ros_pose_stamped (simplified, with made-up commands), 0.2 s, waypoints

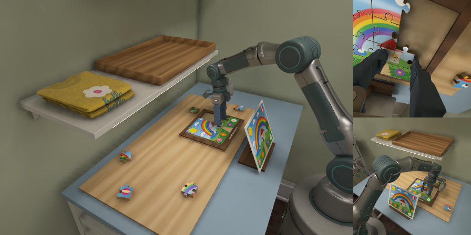R 594 -93 45, -20 -5 -98, 26 -97 0, 57. Base. Camera 45 783 694, 60 -59 -54, -71 -70 -1
pose: {position: {x: 0.5943, y: -0.0929, z: 0.0447}, orientation: {x: 0.986, y: 0.131, z: -0.101, w: 0.013}}
gripper: {position: 0.0571}
base: {forward: 0.0000, left: 0.0000, turn_left: 0.000}

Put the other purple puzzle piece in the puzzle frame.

pose: {position: {x: 0.5938, y: -0.0917, z: 0.0564}, orientation: {x: 0.985, y: 0.136, z: -0.102, w: 0.009}}
base: {forward: -0.0001, left: -0.0001, turn_left: 0.000}
